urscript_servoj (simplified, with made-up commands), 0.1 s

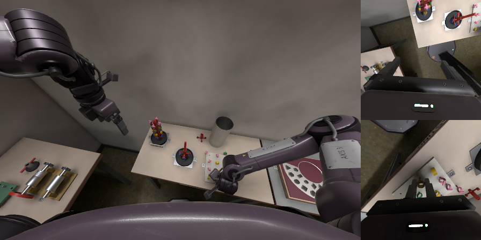R joints 75 43 -135 122 -44 -53 -151, 281 -205 39, 26 -11 -96, 75 65 13, 21. L joints 152 49 -136 124 -75 33 124, 394 241 404, 0 0 -100, -50 -87 0, 110. Torso joints 852. Base. Camera 131 -1 757, 62 -1 -78, -2 -100 0
right: servoj([1.3100, 0.7472, -2.3614, 2.1282, -0.7645, -0.9247, -2.6428])
right: rq_move(206)
left: servoj([2.6536, 0.8577, -2.3712, 2.1700, -1.3082, 0.5790, 2.1609])
left: rq_move(0)
set_torso([0.852])
set_base([0.000, 0.000, 0.0000])

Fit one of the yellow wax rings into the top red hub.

right: servoj([1.3414, 0.7549, -2.3303, 2.1764, -0.8464, -0.9231, -2.6045])
right: rq_move(207)
set_base([0.000, 0.000, 0.0001])
